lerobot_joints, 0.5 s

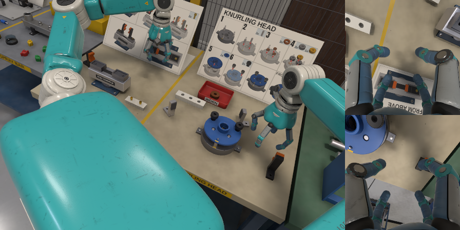R joints 112 41 -88 85 113 -86 152, 484 -90 148, 0 0 -100, 5 -100 0, 73, tips 0 -44 123, 42 0 123, 0 42 123, -42 0 123. L joints 80 82 -57 98 -78 101 -144, 458 399 153, 1 0 -100, -100 0 -1, 59, tips 0 36 123, 36 0 123, 0 -36 123, -37 0 123. Torso joints 363. Base. Camera -79 -217 681, 52 47 -72, 76 -64 13
{"right_j1.pos": 111.6, "right_j2.pos": 41.2, "right_j3.pos": -87.7, "right_j4.pos": 85.5, "right_j5.pos": 113.4, "right_j6.pos": -85.5, "right_j7.pos": 152.0, "right_grip.pos": 58, "right_thumb_x.pos": 0.0, "right_thumb_y.pos": -43.8, "right_thumb_z.pos": 122.9, "right_index_x.pos": 41.9, "right_index_y.pos": 0.0, "right_index_z.pos": 123.4, "right_middle_x.pos": 0.0, "right_middle_y.pos": 42.2, "right_middle_z.pos": 123.4, "right_ring_x.pos": -42.2, "right_ring_y.pos": 0.0, "right_ring_z.pos": 123.0, "left_j1.pos": 79.9, "left_j2.pos": 82.2, "left_j3.pos": -57.5, "left_j4.pos": 98.1, "left_j5.pos": -78.4, "left_j6.pos": 101.1, "left_j7.pos": -144.0, "left_grip.pos": 47, "left_thumb_x.pos": 0.0, "left_thumb_y.pos": 36.5, "left_thumb_z.pos": 123.0, "left_index_x.pos": 36.4, "left_index_y.pos": 0.0, "left_index_z.pos": 123.3, "left_middle_x.pos": 0.0, "left_middle_y.pos": -36.4, "left_middle_z.pos": 123.0, "left_ring_x.pos": -36.7, "left_ring_y.pos": 0.0, "left_ring_z.pos": 123.2, "t1.pos": 362.8, "forward.pos": 0.0, "left.pos": 0.0, "turn_left.pos": 0.0}

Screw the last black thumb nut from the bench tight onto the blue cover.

{"right_j1.pos": 109.1, "right_j2.pos": 57.9, "right_j3.pos": -86.3, "right_j4.pos": 99.4, "right_j5.pos": 112.5, "right_j6.pos": -86.8, "right_j7.pos": 147.5, "right_grip.pos": 71, "right_thumb_x.pos": 0.0, "right_thumb_y.pos": -51.9, "right_thumb_z.pos": 122.8, "right_index_x.pos": 51.3, "right_index_y.pos": 0.0, "right_index_z.pos": 123.1, "right_middle_x.pos": 0.0, "right_middle_y.pos": 51.2, "right_middle_z.pos": 123.1, "right_ring_x.pos": -51.3, "right_ring_y.pos": 0.0, "right_ring_z.pos": 122.6, "left_j1.pos": 79.9, "left_j2.pos": 82.2, "left_j3.pos": -57.5, "left_j4.pos": 98.1, "left_j5.pos": -78.4, "left_j6.pos": 101.0, "left_j7.pos": -144.0, "left_grip.pos": 48, "left_thumb_x.pos": 0.0, "left_thumb_y.pos": 35.9, "left_thumb_z.pos": 123.2, "left_index_x.pos": 36.7, "left_index_y.pos": 0.0, "left_index_z.pos": 123.4, "left_middle_x.pos": 0.0, "left_middle_y.pos": -36.2, "left_middle_z.pos": 123.0, "left_ring_x.pos": -36.4, "left_ring_y.pos": 0.0, "left_ring_z.pos": 123.3, "t1.pos": 362.8, "forward.pos": 0.3, "left.pos": 0.0, "turn_left.pos": 0.0}
